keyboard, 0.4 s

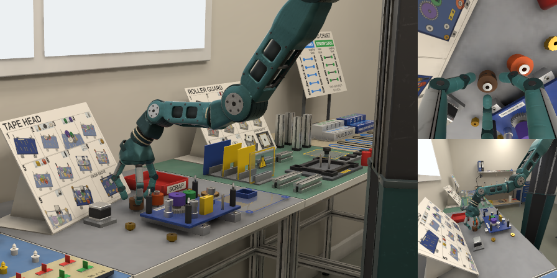R -183 508 1823, 0 100 0, 96 0 -28, 51, tips 0 -34 152, 29 17 152, -29 17 152. Base. Camera 1401, 0 19 98, 100 -3 0

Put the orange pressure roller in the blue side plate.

> d26 r44 w26 x4 thumb 0 1 1 index -1 0 1 middle 1 0 1
